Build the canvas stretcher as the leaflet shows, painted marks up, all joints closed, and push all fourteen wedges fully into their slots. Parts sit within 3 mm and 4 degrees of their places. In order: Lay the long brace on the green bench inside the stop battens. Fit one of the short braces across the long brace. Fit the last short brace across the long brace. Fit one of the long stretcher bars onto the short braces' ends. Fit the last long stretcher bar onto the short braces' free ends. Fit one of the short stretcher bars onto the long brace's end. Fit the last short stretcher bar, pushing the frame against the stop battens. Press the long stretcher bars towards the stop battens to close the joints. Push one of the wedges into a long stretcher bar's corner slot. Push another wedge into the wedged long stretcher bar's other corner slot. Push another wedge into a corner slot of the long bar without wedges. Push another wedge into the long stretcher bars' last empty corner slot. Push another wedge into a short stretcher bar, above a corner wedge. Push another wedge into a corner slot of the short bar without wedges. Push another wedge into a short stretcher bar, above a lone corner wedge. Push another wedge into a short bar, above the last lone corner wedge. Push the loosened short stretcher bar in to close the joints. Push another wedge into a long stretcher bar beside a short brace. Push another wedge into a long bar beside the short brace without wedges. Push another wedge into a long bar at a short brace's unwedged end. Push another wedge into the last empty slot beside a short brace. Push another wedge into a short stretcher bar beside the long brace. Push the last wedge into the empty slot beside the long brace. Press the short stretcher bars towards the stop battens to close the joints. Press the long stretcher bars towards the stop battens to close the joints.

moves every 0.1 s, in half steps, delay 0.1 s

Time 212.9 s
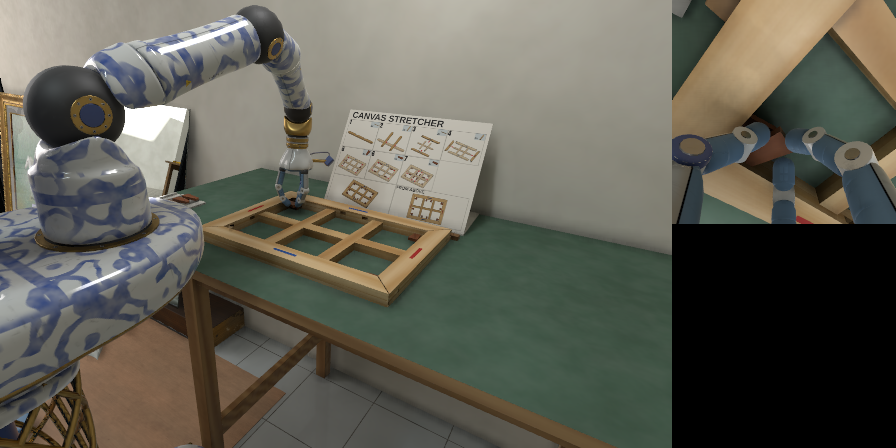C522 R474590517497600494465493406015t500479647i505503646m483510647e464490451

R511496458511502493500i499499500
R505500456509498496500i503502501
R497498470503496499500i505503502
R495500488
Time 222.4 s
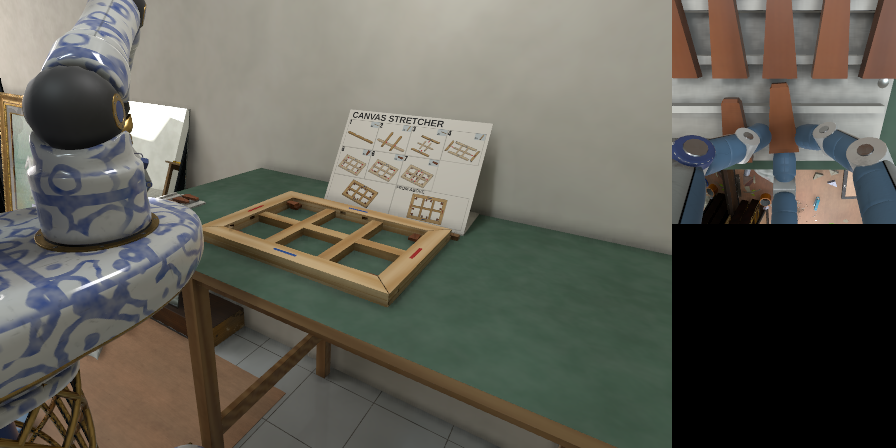C522 R362593512502600499411501454016t500480647i515509648m491506647e398480462

R547452491500546500500i497498498m501498499
R581474485500578500500
R596490483500592500500m502500499
R602498481498598499500
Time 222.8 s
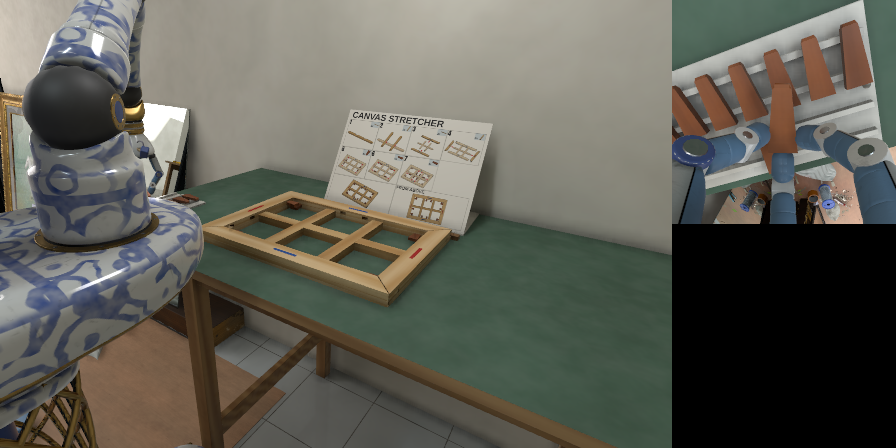C522 R377584508501600500400501503017t500480648i515510647m490505647e405468455

R601502478498598499500
R601502478500598500500
R603500479500598500500
R603500479498598499500
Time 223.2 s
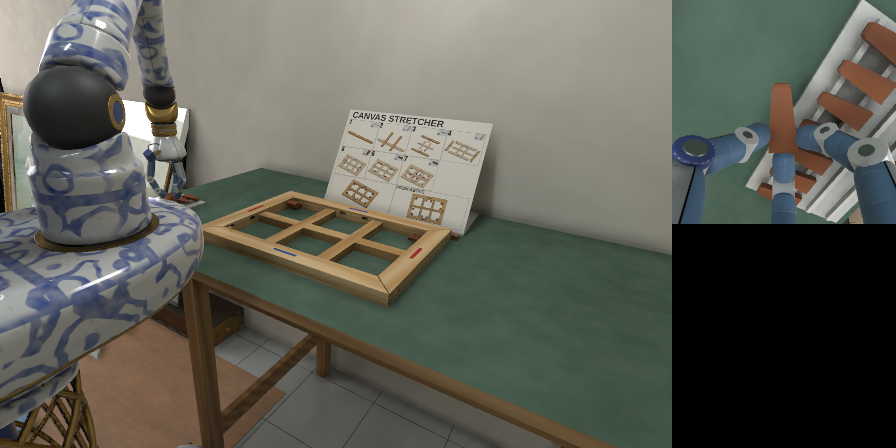C522 R399584504499600499428500570017t500480648i515510647m490506647e411461451

R601502478498598499500
R600500480498596499500e519486488
R600500480498596499500
R599502482500596500500
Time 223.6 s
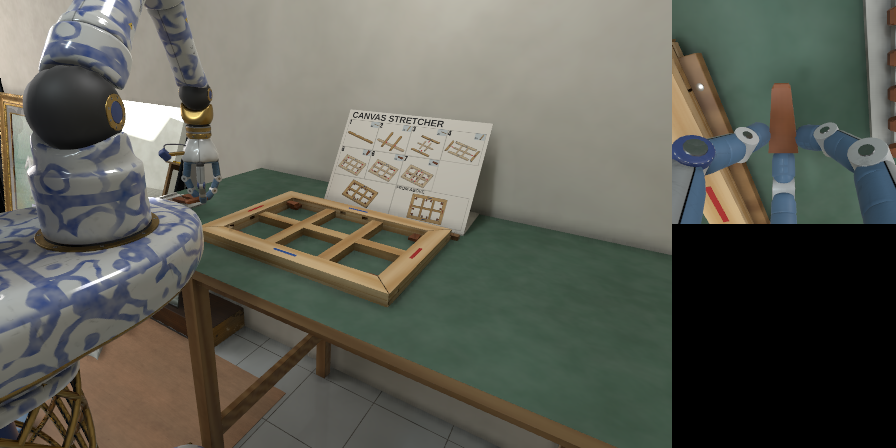C522 R421584499498600499494501600017t500480648i515510647m490506647e416459448

R600502480501598498500
R602502477499598497500
R600500480498596499500
R602502481498598499500
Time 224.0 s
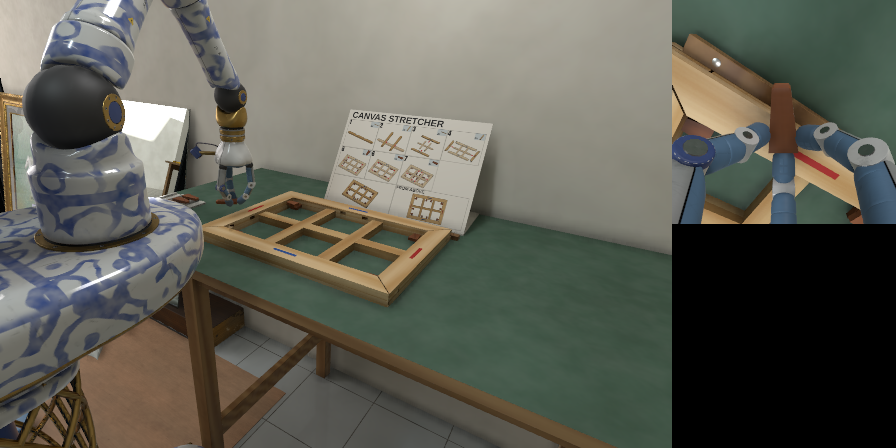C522 R441584494498600500555501583017t500480648i515510647m490506647e421458448

R603502479499598497500
R600500480501596498500
R598500479501596498500
R600502480498596499500
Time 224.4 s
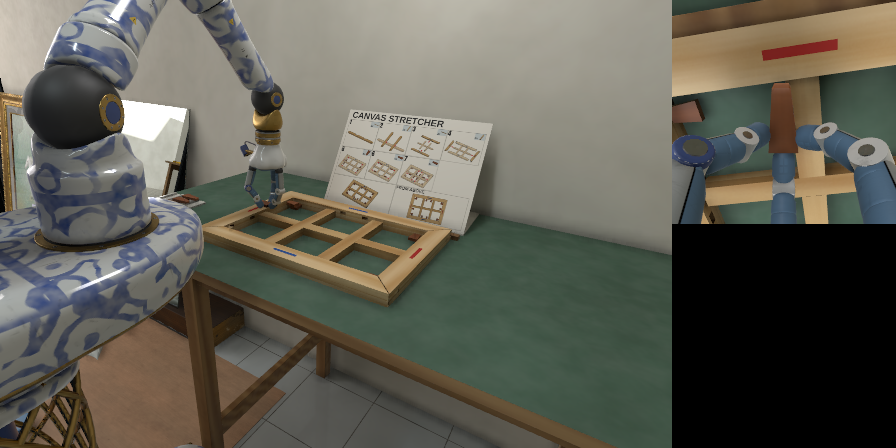C522 R466584489499600502599501516017t500480648i515510647m490506647e429461449

R600502480498598499500
R600500480499598497500
R600500480499596497500
R602500481499596497500e533540519
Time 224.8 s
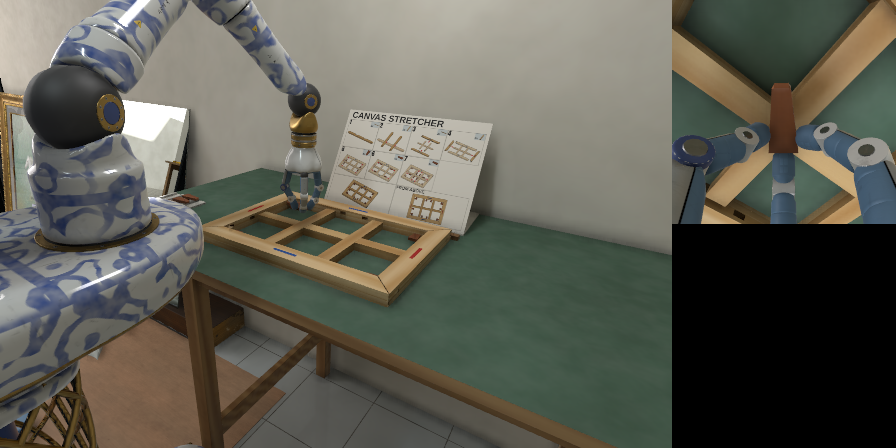C522 R485584485500600501588501453017t500480648i515510647m490506647e434466452

R600502480499596497500e535544519
R597502481499596497500e541548517
R599500482501596498500e548552512
R599500482501594498500e553556508
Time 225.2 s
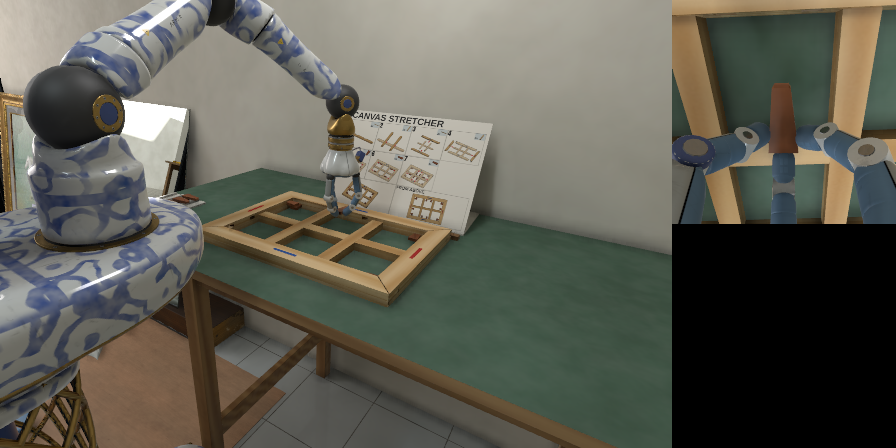C522 R507584480501600500534500406017t500480648i515510647m490506647e442475456

R598502479498594499500
R597502481498594499500
R595504482501592498500
R584508484501582498500
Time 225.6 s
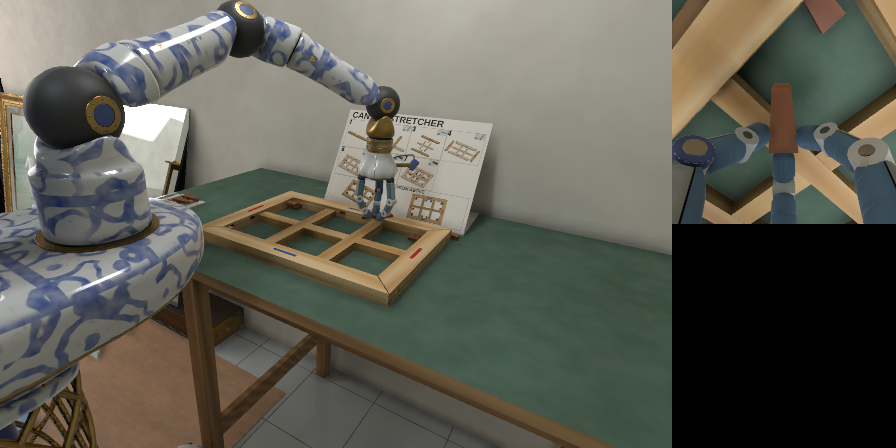C522 R531584475500600500458500409017t500480648i515510647m490506647e458491455

R552506491501550498500
R517504499501518498500
R499500502
hold
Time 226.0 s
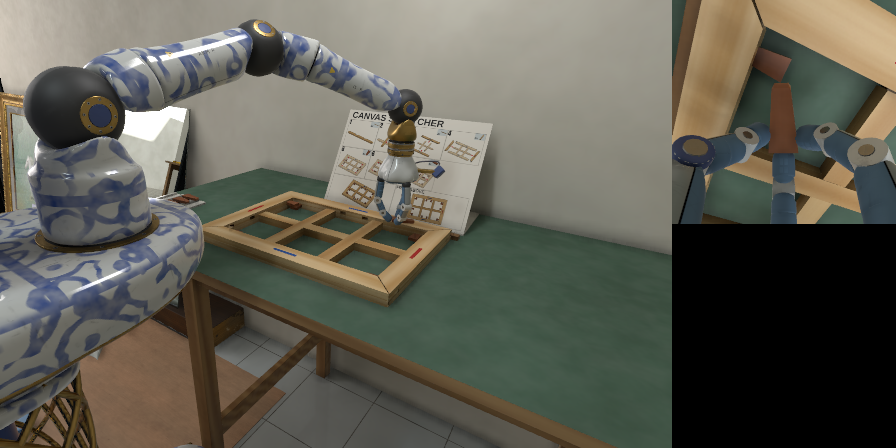C522 R538585473500600500438500422017t500480648i515510647m490506647e463496454

R501504503500500500500
R508526502500508500500
R516544500500516500500
R514534499500512500500
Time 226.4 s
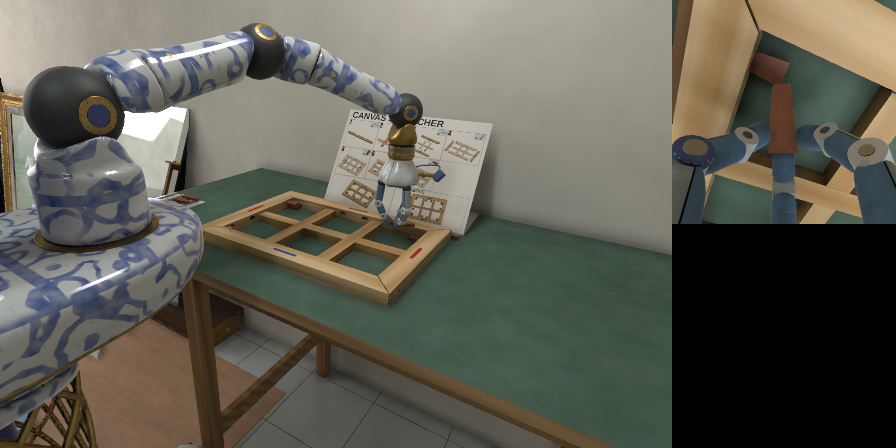C522 R540590473500600500433500426017t500480648i515510647m490506647e465500453

R504514500
hold
hold
R508508498501502498500
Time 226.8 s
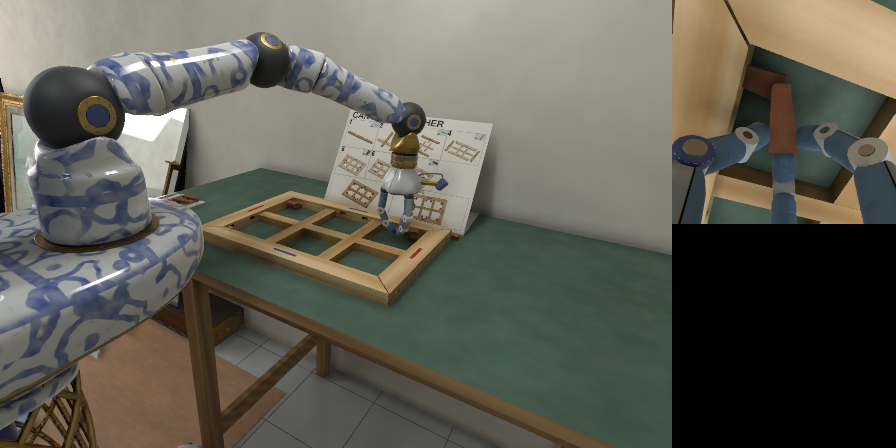C522 R540592473500600500432500427017t500480648i515510647m490506647e466501453

R516516496501506498500
R518514497
R513508501
R509502501501500498500
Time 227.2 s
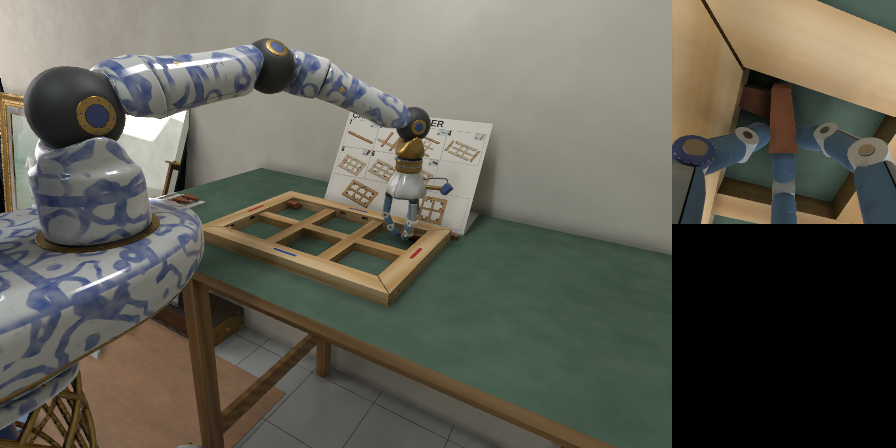C522 R544594472501600501430501429017t500480648i515510647m490506647e469504451

R507502500
R507502500500500500500
R509502501501500503500
R509500501
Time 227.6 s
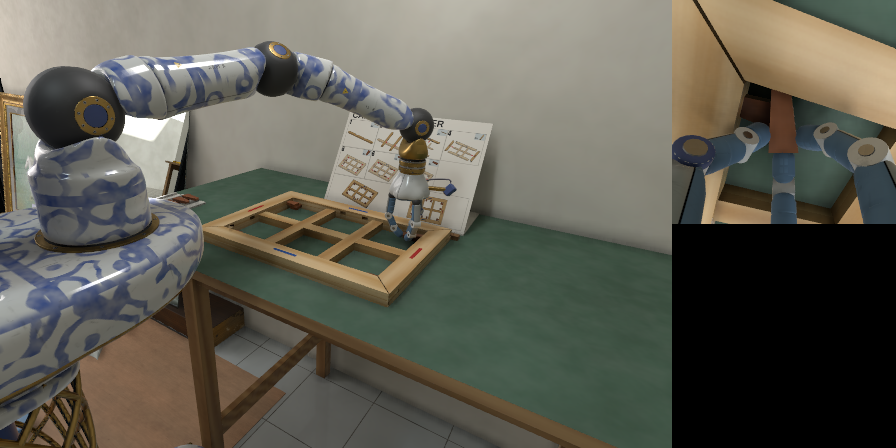C522 R545594472501600501430502429017t500480648i515510647m490506647e470505450

R507500500
hold
hold
hold
Rt500498500i502499500m501500500
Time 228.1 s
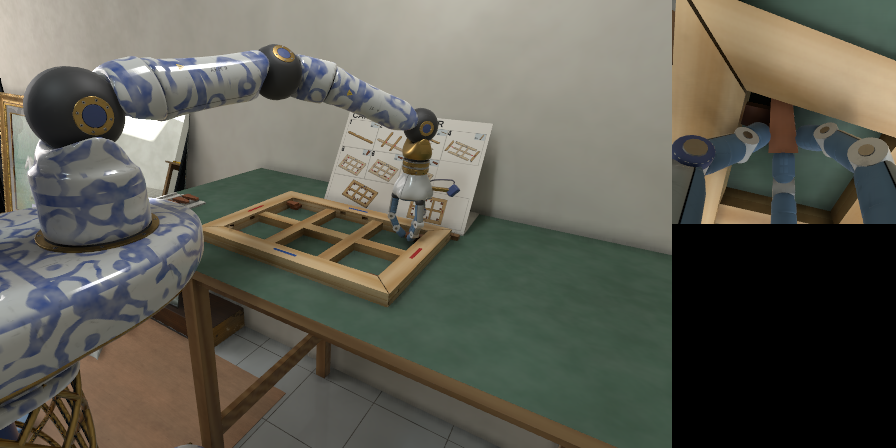C522 R547594471500600502430501429017t500480648i515510647m490506647e472506449

hold
Ri502499500m502500500
Rt500499500
Rm502499500
Rt500501500
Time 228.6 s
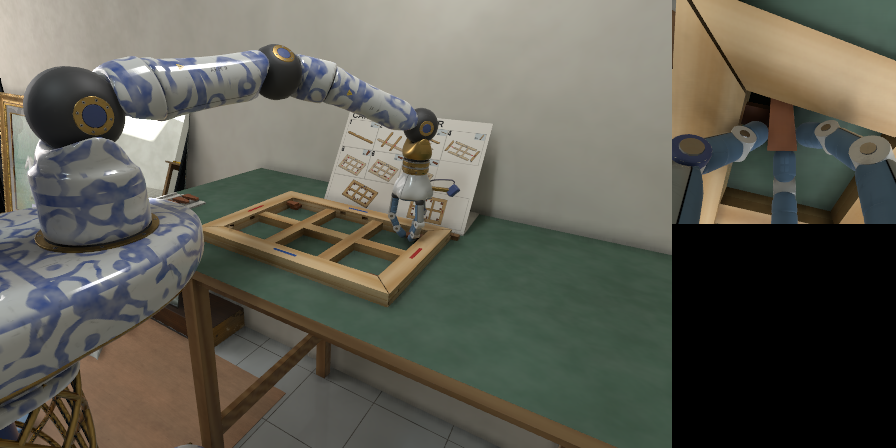C522 R547594471500600502430501429019t500478648i517509647m491506647e472506449

Rt500501500m502498499
hold
hold
R501488503
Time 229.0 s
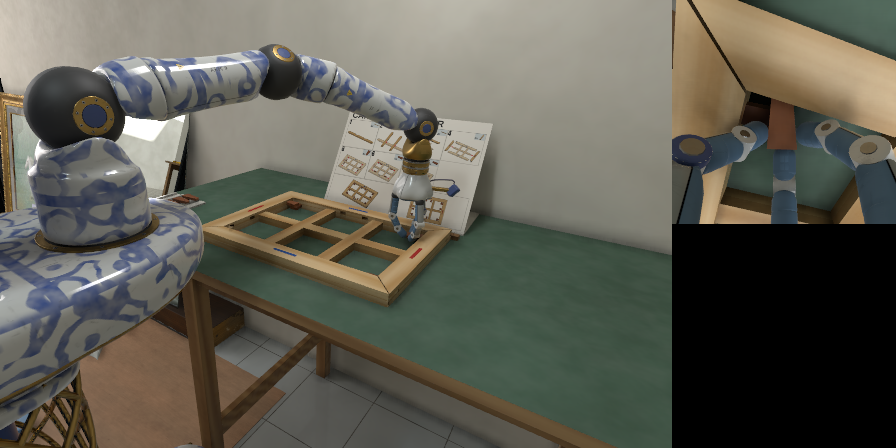C522 R547594471500600502430501429018t500478648i518509647m492505647e472506449

R498476503m502498499
R477480500497500501500t500501499
R456494495495500501500m501499499
R459498490496502500500m500501500
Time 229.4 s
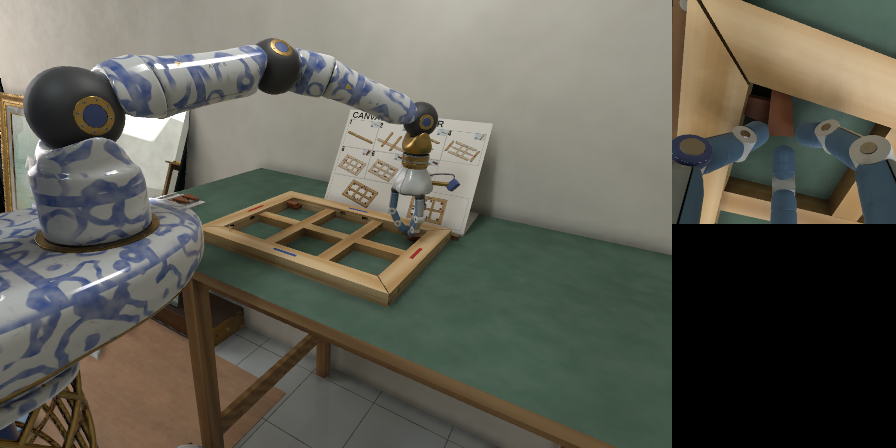C522 R545591471500600501430501429016t500478647i518509647m494503646e470503450

R472498488498504499500
R486498492499504502500m499501501
hold
hold
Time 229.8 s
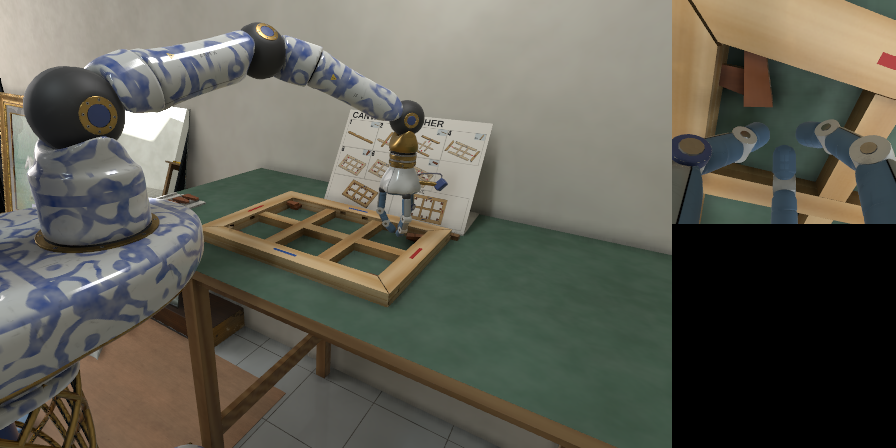C522 R538590469500600500428500430016t500479647i518509647m494504646e465497453

hold
R504508505
R509518508501500498500
R509522505
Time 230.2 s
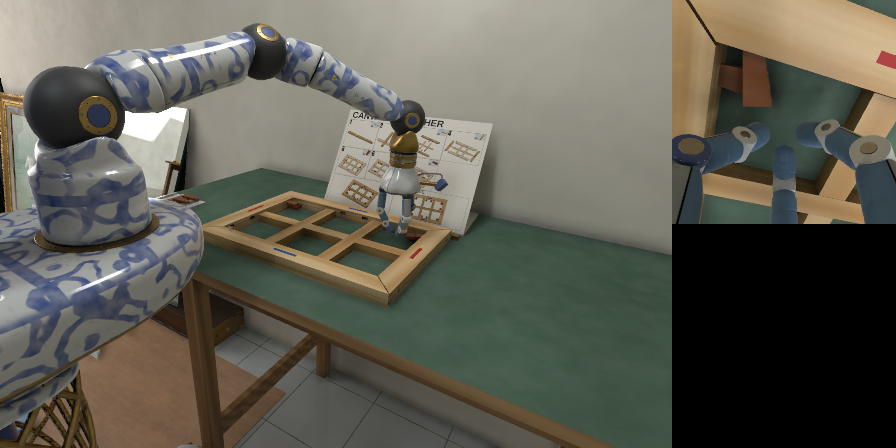C522 R539591469500600500428500430017t500479647i518509647m493504647e466499453

R503520502
R503512502
R508504502
R509500505
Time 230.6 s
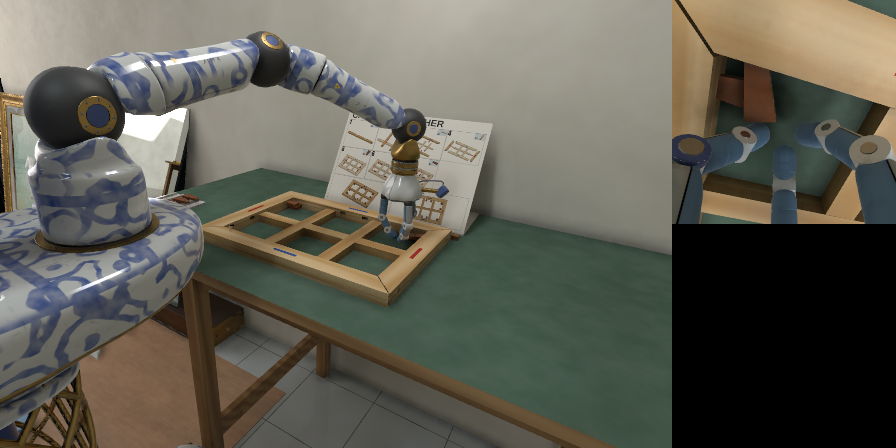C522 R540594469500600500428500430017t500479647i518509647m493504647e467501452

R508500510
R508500510
R509500508
R509500505
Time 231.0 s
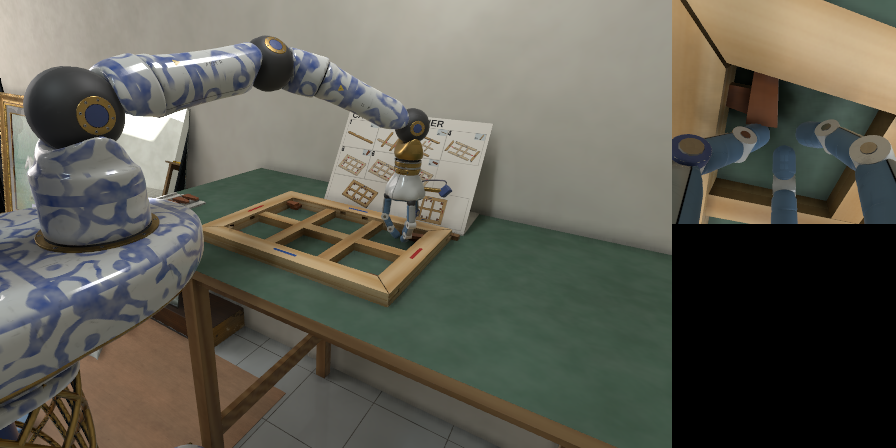C522 R543594471500600500428500430016t500479647i518509647m493504647e469503451

R507500504
R505500503
R504500500
R505500499
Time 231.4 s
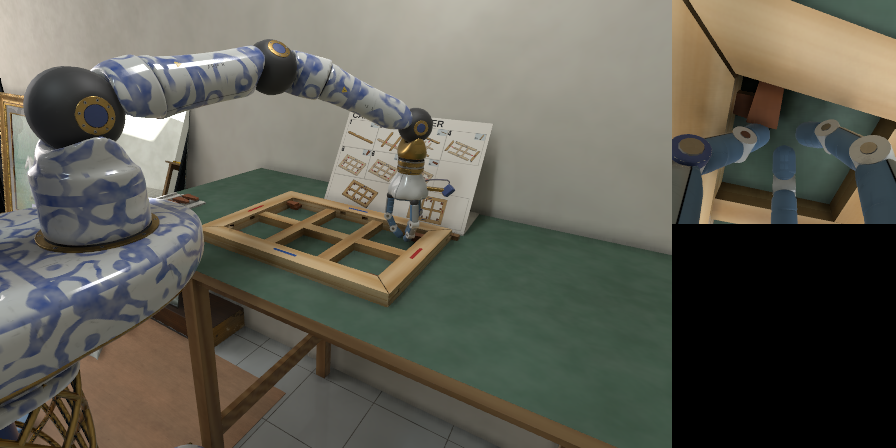C522 R544594471500600500428500430016t500479647i518509647m493504647e470504450

R505500499
hold
hold
R496498502
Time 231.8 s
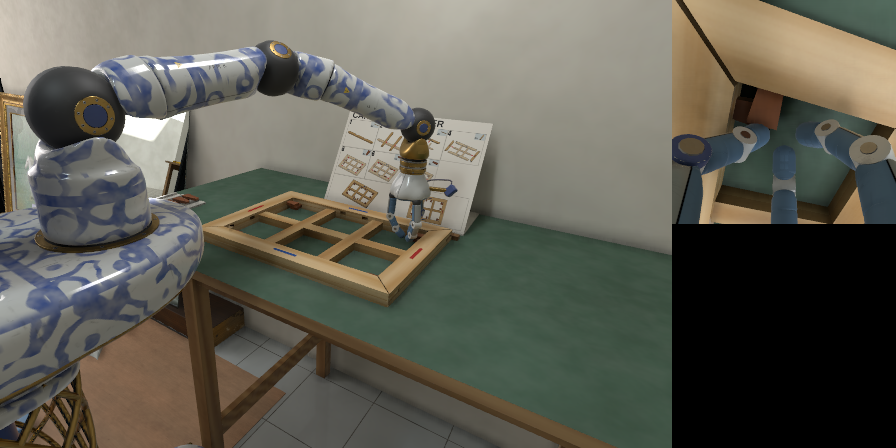C522 R545594470500600500428500430016t500479647i518509647m493504647e471505450

R492492505t500501500
R487480506e484488511
R485472505
R488480505t500499500
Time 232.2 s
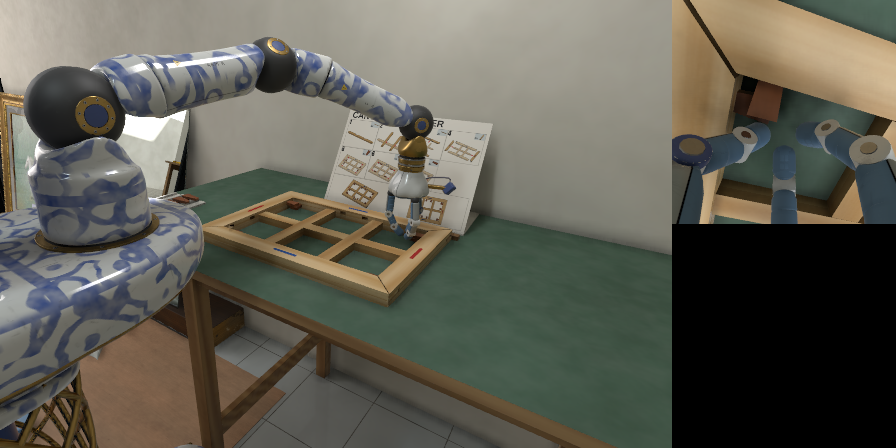C522 R543591471501600500428501430016t500480647i518509647m493504647e468501452

Rt500499500
hold
hold
R476480509499476502500
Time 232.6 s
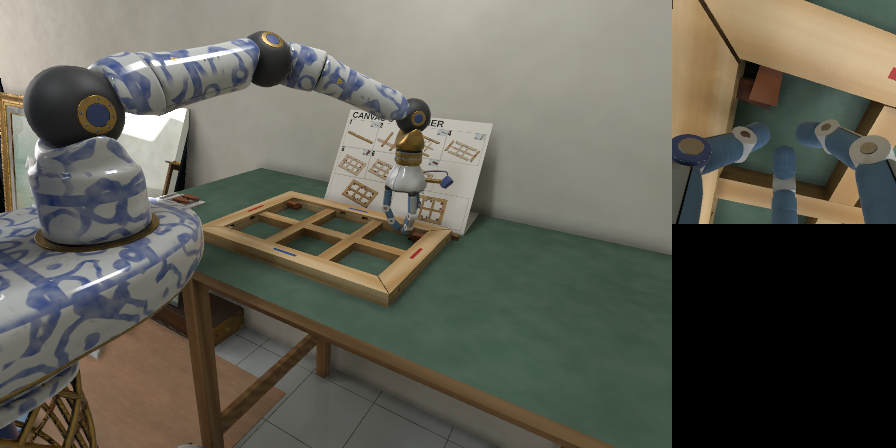C522 R542589471500600500428501430017t500479647i518509647m493504647e467501452

R448464518500452500500
R421470528500428500500
R406490530500410500500
R397500532499402502500
